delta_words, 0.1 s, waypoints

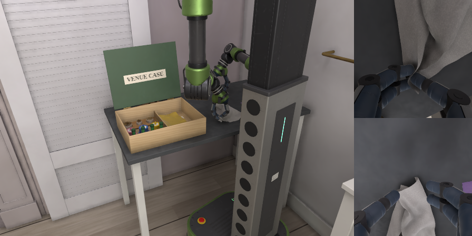R 242 612 1536, 0 100 -1, 96 0 29, 40, tips 0 -29 145, 12 28 146, -12 28 146. L 209 681 1294, 0 100 1, 96 0 -29, 0, tips 0 5 141, 12 -7 144, -12 -6 144. Base. Camera 715, -2 46 89, 100 4 0

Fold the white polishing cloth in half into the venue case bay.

R ccw 1 open 1t500501500i500500500m500500500 L left 10 up 1 near 14 cw 1t500480488i500517491m500517492 B500500500
